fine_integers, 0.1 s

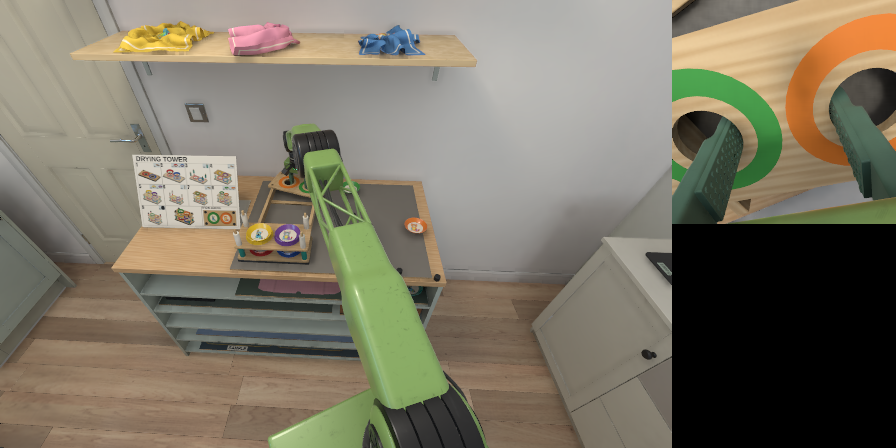R 1164 -141 35, 0 0 -100, 69 72 0, 62. Base. Camera 16 162 921, 66 -28 -69, -39 -92 0
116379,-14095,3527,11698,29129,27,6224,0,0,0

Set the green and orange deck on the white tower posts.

116378,-14097,4385,11696,29125,26,5129,1,7,-4
